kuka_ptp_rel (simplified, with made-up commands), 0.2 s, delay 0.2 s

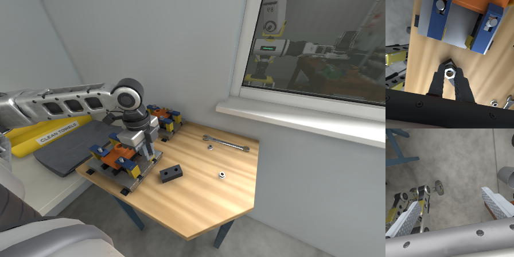R joints 117 101 -94 124 -81 111 -150, 269 -419 206, 0 0 -100, -7 -100 0, 110. L joints 85 80 -82 133 91 -93 147, 313 294 126, 0 0 -100, 100 8 0, 18. Torso joints 429. Base. Camera 118 37 455, 71 34 -61, 43 -90 0

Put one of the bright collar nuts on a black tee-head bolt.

R: PTP_REL {A1 0.02, A2 0.03, A3 0.03, A4 0.06, A5 0.02, A6 0.03, A7 0.03}
L: PTP_REL {A1 0.10, A2 6.18, A3 1.06, A4 -0.32, A5 1.60, A6 -0.37, A7 1.97}
L: GRIP(0.0)
